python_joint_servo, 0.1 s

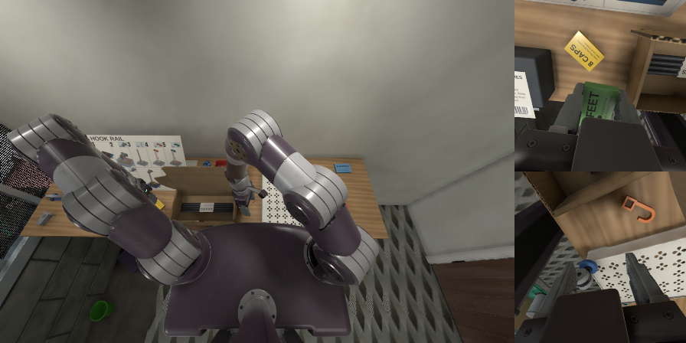R joints -45 47 18 102 1 27 -33, 280 36 140, -18 -17 -97, 96 -24 -14, 68. L joints 49 41 24 99 0 16 -54, 302 472 148, 0 0 -100, -9 -100 0, 44. Torso joints 847. Base. Head 0 60. Camera 9 3 906, 50 0 -87, 0 -100 0
right.servo_j([-0.790, 0.820, 0.322, 1.779, 0.017, 0.470, -0.571])
right.gripper.move(0.068)
left.servo_j([0.862, 0.722, 0.420, 1.723, -0.006, 0.277, -0.947])
left.gripper.move(0.044)
torso.move(0.847)
base.move(0.000, 0.000, 0.000)
head.move(0.001, 1.048)

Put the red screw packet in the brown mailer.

right.servo_j([-0.647, 0.806, 0.368, 1.839, 0.006, 0.432, -0.561])
left.servo_j([0.862, 0.722, 0.421, 1.724, -0.008, 0.276, -0.944])
left.gripper.move(0.034)
